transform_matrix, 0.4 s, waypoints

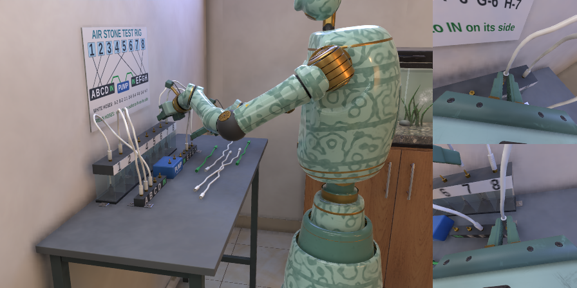R 577 -143 871, 85 16 -50, 18 -98 -1, 10. L 675 -49 965, 75 -45 -49, -51 -86 0, 10. Base. Camera 117 1405 1304, 22 -93 -28, -97 -23 0
right matrix: 0.493 0.181 0.851 0.577 0.086 -0.983 0.160 -0.143 0.866 -0.006 -0.501 0.871; gripper: 0.010
left matrix: 0.424 -0.514 0.746 0.675 -0.252 -0.858 -0.448 -0.049 0.870 0.002 -0.493 0.965; gripper: 0.010
base: 0.000 0.000 0.000

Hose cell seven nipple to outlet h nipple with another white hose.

right matrix: 0.494 0.182 0.851 0.577 0.086 -0.983 0.160 -0.144 0.865 -0.006 -0.501 0.860; gripper: 0.000
left matrix: 0.424 -0.514 0.745 0.677 -0.252 -0.858 -0.448 -0.049 0.870 0.002 -0.494 0.954; gripper: 0.000
